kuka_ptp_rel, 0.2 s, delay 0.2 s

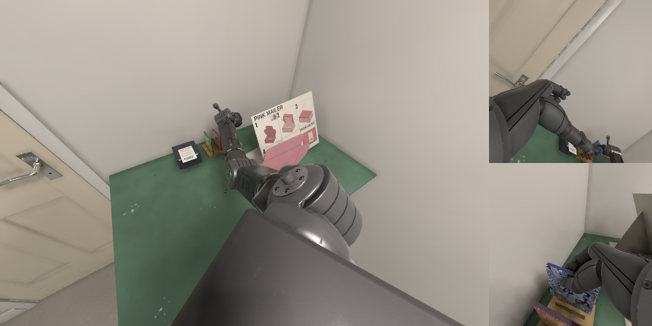R joints 41 22 39 56 -41 -52 91, 560 -689 146, 60 -30 -74, -40 -92 5, 3, tips 14 28 105, 19 45 106, 3 44 104, -11 41 103, -23 40 91. L joints 42 25 -18 95 93 -51 46, 586 59 416, -16 -99 -3, -99 16 -5, 81, tips 13 10 103, 18 -89 104, 3 -89 105, -11 -90 102, -24 -88 86. Torso joints 830. Base. Head -58 47. Camera 97 -71 649, 35 -58 -74, -85 -52 0

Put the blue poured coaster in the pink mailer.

R: PTP_REL {A1 -5.38, A2 -2.21, A3 -4.40, A4 12.17, A5 -0.16, A6 -4.63, A7 6.88}
R: GRIP(0.0)
R: SET_thumb({thumb_x -1.2, thumb_y 0.4, thumb_z 0.6})
L: PTP_REL {A1 0.03, A2 -0.06, A3 -0.12, A4 0.03, A5 -0.15, A6 0.07, A7 0.08}
